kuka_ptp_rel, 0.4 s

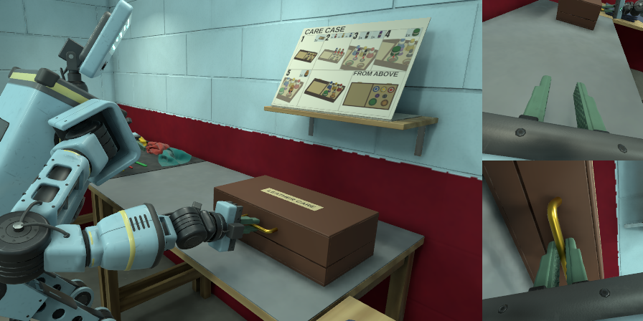R joints -35 38 56 126 -83 13 -125, 354 -558 89, 97 -3 -25, 25 -1 97, 10. L joints 106 78 -91 101 -16 57 -98, 477 282 123, 12 -95 -28, -99 -12 -1, 31. Torso joints 355. Base. Camera -248 -1131 477, 67 70 -25, 72 -69 3

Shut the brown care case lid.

R: PTP_REL {A1 0.27, A2 0.01, A3 -0.66, A4 -0.14, A5 -0.16, A6 -0.29, A7 -0.28}
R: GRIP(7.3)
L: PTP_REL {A1 -0.01, A2 -0.02, A3 -0.01, A4 -0.05, A5 0.02, A6 0.03, A7 -0.03}
